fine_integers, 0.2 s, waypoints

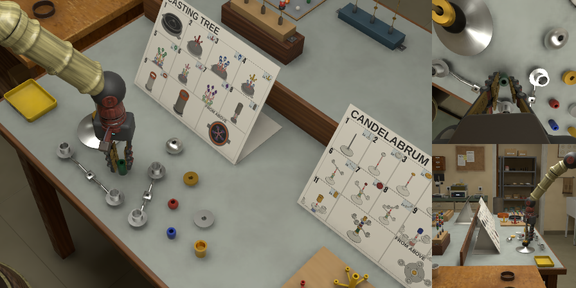R 592 -236 43, 1 0 -100, 74 -68 0, 24. Camera 201 -1184 1382, 37 50 -78, 81 -58 1
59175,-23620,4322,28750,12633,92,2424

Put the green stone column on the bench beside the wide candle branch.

59215,-23555,4058,28763,12616,100,4041
